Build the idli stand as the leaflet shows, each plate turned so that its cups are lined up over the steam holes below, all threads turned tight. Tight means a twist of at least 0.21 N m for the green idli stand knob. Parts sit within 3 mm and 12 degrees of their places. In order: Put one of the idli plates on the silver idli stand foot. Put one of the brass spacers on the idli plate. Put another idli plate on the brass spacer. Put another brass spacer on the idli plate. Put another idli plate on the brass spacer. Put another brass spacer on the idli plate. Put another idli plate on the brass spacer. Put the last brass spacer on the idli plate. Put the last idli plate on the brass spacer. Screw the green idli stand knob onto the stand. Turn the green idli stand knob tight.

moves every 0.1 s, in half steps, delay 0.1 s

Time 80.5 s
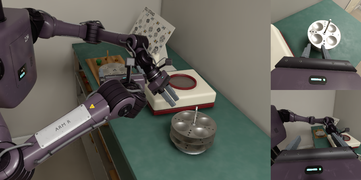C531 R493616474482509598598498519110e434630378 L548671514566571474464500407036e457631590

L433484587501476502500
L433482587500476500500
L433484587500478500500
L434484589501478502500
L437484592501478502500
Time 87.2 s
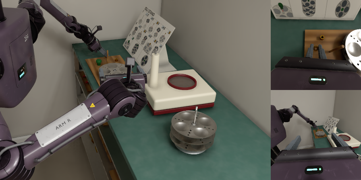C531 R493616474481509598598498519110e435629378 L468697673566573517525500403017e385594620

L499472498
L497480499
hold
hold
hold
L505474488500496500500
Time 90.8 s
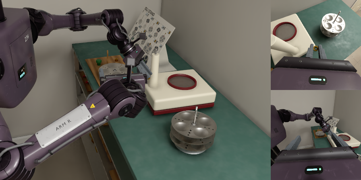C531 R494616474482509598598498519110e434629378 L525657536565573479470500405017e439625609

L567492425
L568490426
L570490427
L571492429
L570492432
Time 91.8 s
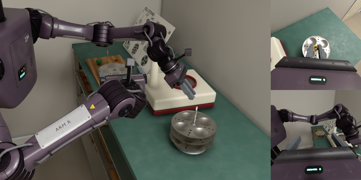C531 R494616473482509598598498519110e434629378 L564655495564574479468500405017e471623566

L511516494
L502514504
L500506504
hold
hold
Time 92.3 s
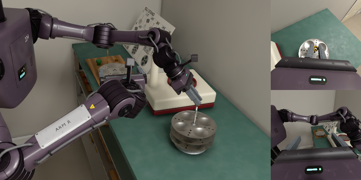C531 R493616474481509598598498519110e434630378 L568658492565573478468500405017e472623561

hold
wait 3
L497498504
L497498506
hold
hold
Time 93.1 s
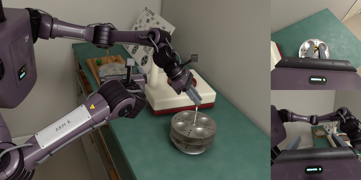C531 R494616473481509598598498519110e434629378 L568658492565573478469500405017e472623562

hold
L498506501
L498516501
L496524502
L496532502
L497550504
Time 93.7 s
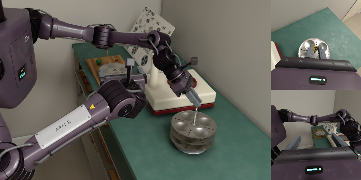C531 R493616473481509598598498519110e434629378 L568661492565573478469500405017e471625562

L499562503
L497562504
L497550504
L497534504
L496522502
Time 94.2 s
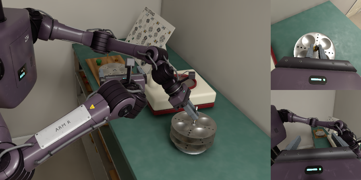C531 R494616473482509598598498519110e434629378 L568676492565573478468500405017e469631563

L496510502
hold
L499500503
hold
L499500503502500499519
hold
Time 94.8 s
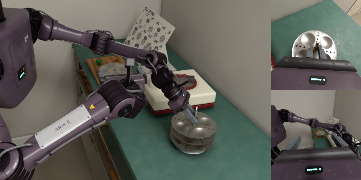C531 R493616473482509598598498519110e434629378 L568679492565573478468500405017e469632563

hold
hold
hold
hold
hold
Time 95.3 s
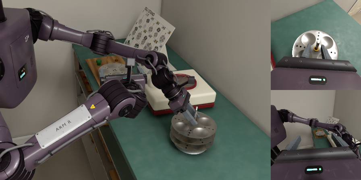C531 R494616473481509598598498519110e434629378 L568680492565573479469500405036e469632563

hold
hold
L478480509
L457462520
L442464544
L433476567500498500500
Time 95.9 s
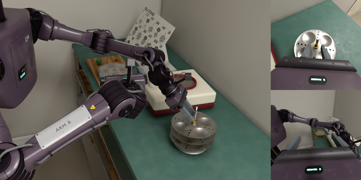C531 R494616473481509598598498519110e434629378 L564676494565573479468500405036e468632568

L431490579
L434498584
L433504587498498501500
L432504585
L432502585500496500500
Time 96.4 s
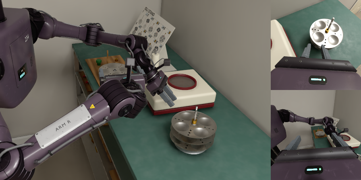C531 R494616474481509598598498519110e434629378 L546673515566572479470500405036e455633591

L434502589500494500500
L434502589500492500500
L436500590500488500500
L439500591500484500500
L439500591500480500500
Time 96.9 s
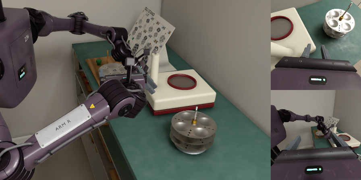C531 R493616474481509598598498519110e434629378 L526673542568572485478500402036e430624614

L440500592500478500500
L443498593500476500500
L444496592500472500500
L444498595502470499500
L445502597502470499500
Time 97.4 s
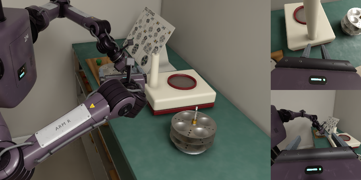C531 R493616474481509598598498519110e434629378 L512673565570572499499499400036e412609621

L446506596500470500500
L449510597500472500500
L450512598500474500500
L452516598500474500500
L453520597502474499500
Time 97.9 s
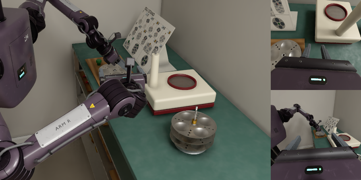C531 R493616474481509598598498519110e434629378 L498675593568571518527500404036e395589620

L456524597502476499500e477476490
L459526594500478500500
L464524582500480500500
L468520569502484499500
L476514549502488499500
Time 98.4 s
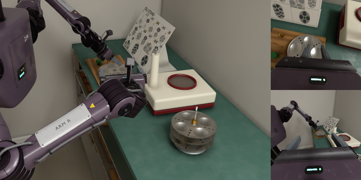C531 R493616474481509598598498519110e435629378 L486682619562571533548500412036e389581617

L484506531500492500500
L490502516500496500500
L495500507
L496500502
hold
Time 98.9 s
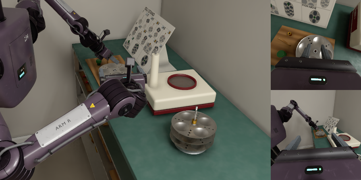C531 R493616474481509598598498519110e435629378 L483685627560571538553500415036e388580617

hold
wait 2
L497498495
L498498492
hold
hold
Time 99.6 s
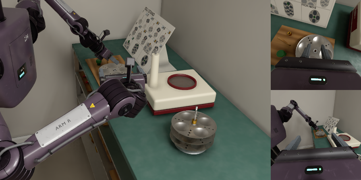C531 R493616474481509598598498519110e435629379 L483685627560571537553500415036e388580617

hold
L499516498
L499536498
L497540499
L499534498
L498528496
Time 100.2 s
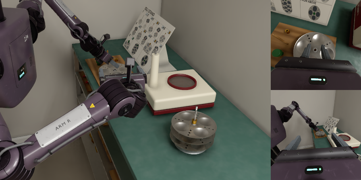C531 R494616474482509598598498519110e435629378 L483691627560571537553500415036e392584618

L497518499
L497508499
hold
hold
L497500499500500500464
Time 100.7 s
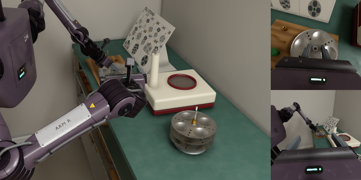C531 R493616474482509598598498519110e435629378 L483696627560571538553500415036e394587619

hold
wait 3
L499500498
hold
hold
L499490498
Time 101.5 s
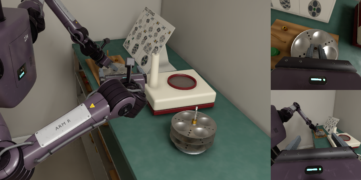C531 R493616474481509598598498519110e435629379 L483696627560571538553500415017e394587619

L499472498
L499460498
L497462499
L497474499
hold
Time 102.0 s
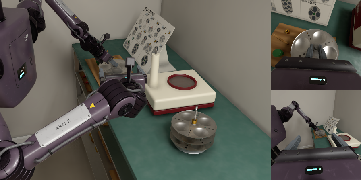C531 R493616474481509598598498519110e435629378 L483689627560571538553500415017e391583618

hold
hold
hold
hold
L509476479
L524456460500504500500e489506501
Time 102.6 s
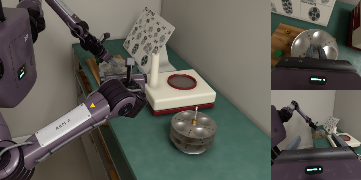C531 R494616474481509598598498519110e435629378 L483689627560571537553500415017e391582618

L535442446500506500500
L540432438500506500500
L543430435500508500500
L543432430500510500500
L536436422499512498500
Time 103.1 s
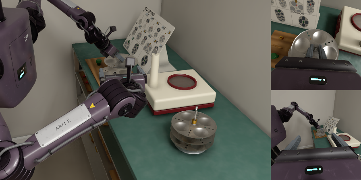C531 R494616474482509598598498519110e435629378 L493673612562571534548500412017e390585618

L525442415499518498500
L513456403502524499500
L503470397502528499500
L491484396500532500500
L485496397500536500500
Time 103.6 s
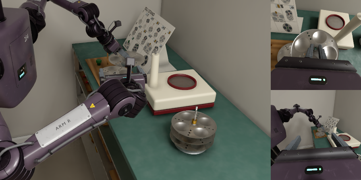C531 R493616474481509598598498519110e435629378 L499660587567571522531500405017e397593621

L486500396500536500500
L493502395498534501500
L509500396498530501500
L527498400500524500500
L548494410500516500500e624608469
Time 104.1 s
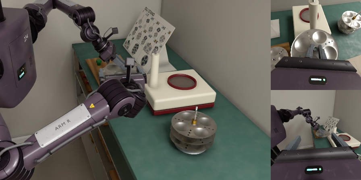C531 R493616474482509598598498519110e435629378 L498660559570571499498500400017e408603622

L563490417499510498500e625590450
L570488423499508498500e615556440
L571488429e604520436
L575486432500502500500e595494439
L575488432500502500500e584480440
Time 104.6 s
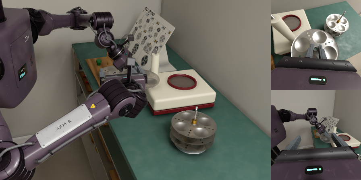C531 R494616474481509598598498519110e434629378 L516658536570571491488499401017e440623609

L576488433499502498500e572484440
L577486435499504498500e562496438
L577488435e557502432
L577488435499502498500e552498427
L577488435499502498500
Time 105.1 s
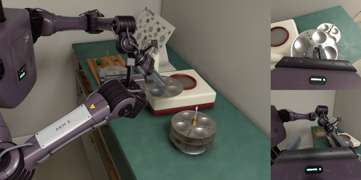C531 R494616474482509598598498519110e434629378 L538655517569571490486500401017e460619591

L577486435
L575486436497502499500
L574488439
L565492448499502498500e524494424
L550498458499502498500
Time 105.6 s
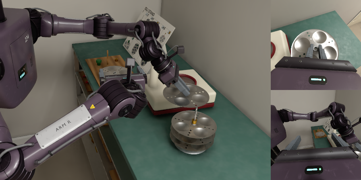C531 R494616473482509598598498519110e434630378 L560653499569572488484500401017e471616569

L529510478
L512516494
L502514504
L499506503
hold
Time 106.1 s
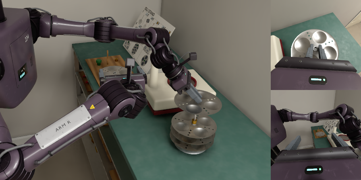C531 R494616473481509598598498519110e434629378 L568655492569571488483500402017e473616560

L496500502
hold
hold
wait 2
L497496504
L497496506
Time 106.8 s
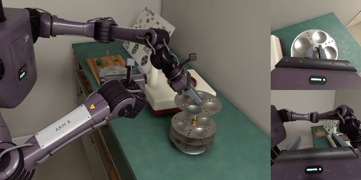C531 R494616473481509598598498519110e434629378 L568656492569571487483499401017e473616561

hold
L497498504
hold
hold
L498504501
L497512499
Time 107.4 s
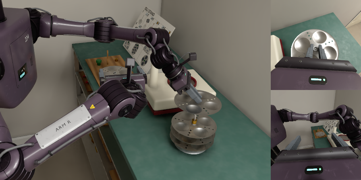C531 R494616473481509598598498519110e434629378 L568656493569571487483499401017e473616561

L496518500
L496524502
L497540504
L497552504
L499550503
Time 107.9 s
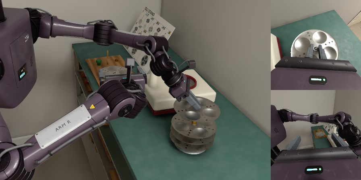C531 R493616473481509598598498519110e434629378 L568665492569571487483499402017e472619561

L499540503
L499528503
L499518503
L499508503
hold
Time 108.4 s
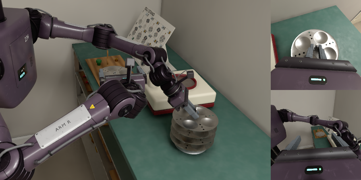C531 R493616473481509598598498519110e434629378 L568673492569571487483499402017e472624562

L497502504500502500500
hold
hold
L499500503500492500500
L499498503500486500500
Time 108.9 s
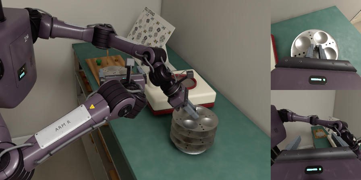C531 R493616473482509598598498519110e434629378 L568673492569571487482499402017e471624562

L499500503500486500500
L499500503500488500500
hold
hold
L497502504500500500519
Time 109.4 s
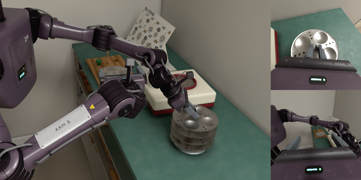C531 R493616473481509598598498519110e434629378 L568673492570571494492499400017e472624559

hold
hold
hold
hold
hold
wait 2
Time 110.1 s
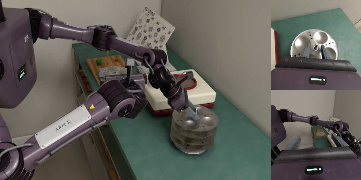C531 R493616473481509598598498519110e434629378 L568674492571571494492499400036e472624559

L480482508
L461460516501498502500
L455442539500494500500
L457438565500488500500
L463440585500484500500
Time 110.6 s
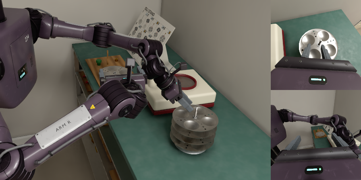C531 R494616473481509598598498519110e434629378 L561665499571571497496500400036e471623565

L469444591500482500500
L472446594500482500500
L473446595500482500500e486474543
L473444595500482500500e486448550
L472444594500482500500e480416558
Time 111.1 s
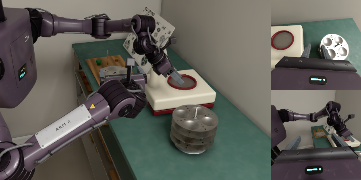C531 R494616473481509598598498519110e434629378 L553650524571570508512499401036e467619579

L470444594501482502500e471400553
L470446597501482502500e463406551
L470450597501480502500e458424545
L473452595500480500500e457434538
L475464599500480500500e455448535
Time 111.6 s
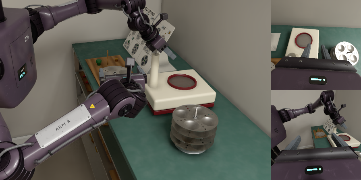C531 R493616474481509598598498519110e434629378 L545636550568570521529499404036e457596594

L477474602500480500500e452458534
L479488606500480500500e453470531
L484504608500478500500e457482529
L488522606500478500500e467502527
L492534601500480500500e476518524
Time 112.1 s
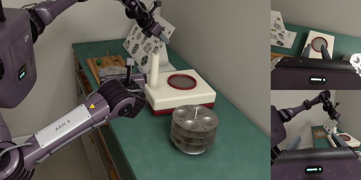C531 R493616474481509598598498519110e434630378 L541633580563570533548499412036e443586605

L492544597503480501500e482522518
L490552593503478501500
L485552592500476500500
L475552590499474498500
L464554587501470497500
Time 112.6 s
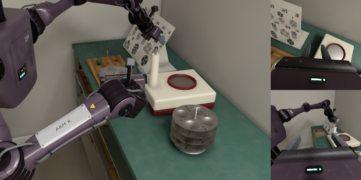C531 R494616474482509598598498519110e434630378 L538647607554571546565499424036e437592611

L456552584502468499500
L449548579500466500500
L444546574500466500500
L439546568503466501500
L436542563503464501500
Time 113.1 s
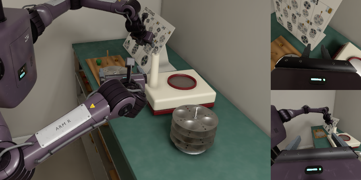C531 R494616474482509598598498519110e434630378 L525661630537570561586499449036e432598615

L435540561500464500500e503504501
L434540559500464500500
L434540559500464500500
L436542558500464500500
L434540559500464500500
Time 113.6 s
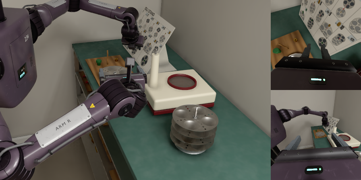C531 R493616474482509598598498519110e434629378 L506675649511570570599499485036e429602616

L433540558501464502500
L433540558501464502500
L436540554502466499500
L440536549502468499500
L445532547500472500500
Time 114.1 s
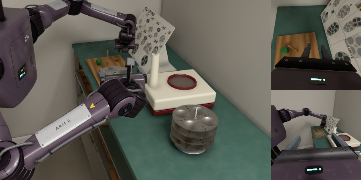C531 R494616474482509598598498519110e434629378 L489686664489570571599500515036e430605616

L458524536500478500500
L469516523500484500500
L481508512500490500500
L489502506
hold
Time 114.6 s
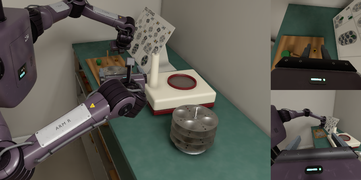C531 R494616474481509598598498519110e434629378 L481691672477570568595500532036e432607615

hold
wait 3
L499496494
hold
hold
hold
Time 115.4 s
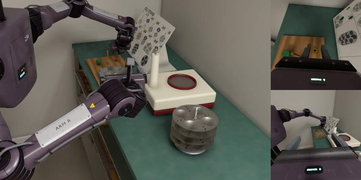C531 R494616474481509598598498519110e434629378 L481691671477570568595500531036e432607615

L496518497
L496536497
L496538497e525510487
L496532497
L497526499
